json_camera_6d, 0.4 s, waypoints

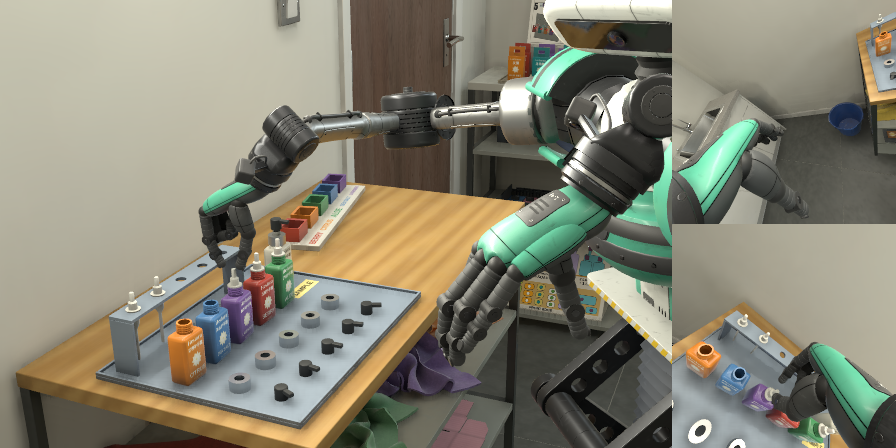R -158 53 1323, 3 94 34, -92 -11 38, 9, tips 15 29 124, 15 60 126, 7 45 64, -10 43 56, -22 41 51. L 155 95 777, 3 94 34, 99 -8 14, 96, tips 15 12 123, 21 -106 124, 4 -106 125, -13 -107 122, -28 -104 102. Base. Camera 636, -3 -94 -34
{"right": {"position": [-0.158, 0.053, 1.323], "rotation": [-0.392, 0.326, -0.860, -0.919, -0.108, 0.378], "gripper": 0.009, "thumb": [0.015, 0.029, 0.124], "index": [0.015, 0.060, 0.126], "middle": [0.007, 0.045, 0.064], "ring": [-0.010, 0.043, 0.056], "little": [-0.022, 0.041, 0.051]}, "left": {"position": [0.155, 0.095, 0.777], "rotation": [-0.158, -0.336, 0.929, 0.987, -0.085, 0.137], "gripper": 0.096, "thumb": [0.015, 0.012, 0.123], "index": [0.021, -0.106, 0.124], "middle": [0.004, -0.106, 0.125], "ring": [-0.013, -0.107, 0.122], "little": [-0.028, -0.104, 0.102]}, "base": [0.000, 0.000, 0.000]}

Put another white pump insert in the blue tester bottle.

{"right": {"position": [-0.214, 0.023, 1.299], "rotation": [-0.391, 0.327, -0.860, -0.920, -0.108, 0.377], "gripper": 0.016, "thumb": [0.015, 0.026, 0.124], "index": [0.015, 0.068, 0.125], "middle": [0.006, 0.044, 0.069], "ring": [-0.011, 0.042, 0.063], "little": [-0.022, 0.040, 0.057]}, "left": {"position": [0.155, 0.095, 0.777], "rotation": [-0.158, -0.336, 0.928, 0.987, -0.085, 0.137], "gripper": 0.096, "thumb": [0.015, 0.012, 0.123], "index": [0.021, -0.106, 0.124], "middle": [0.004, -0.106, 0.125], "ring": [-0.013, -0.107, 0.122], "little": [-0.028, -0.104, 0.102]}, "base": [0.000, 0.000, 0.000]}
